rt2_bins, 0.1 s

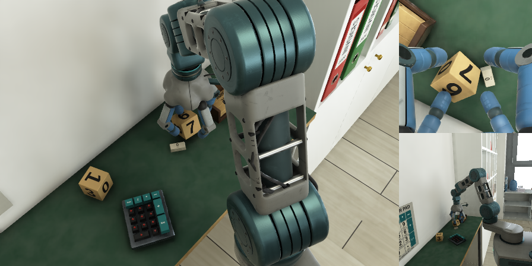R 511 -245 64, 1 0 -100, 25 97 0, 67, tips 0 -43 158, 44 0 158, 0 43 158, -41 0 157. Camera 145 165 765, 37 -45 -81, -79 -61 -3

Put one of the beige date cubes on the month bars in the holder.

0 132 127 126 128 128 128 148 128 128 128 128 128 128 128 128 128 127 128 128
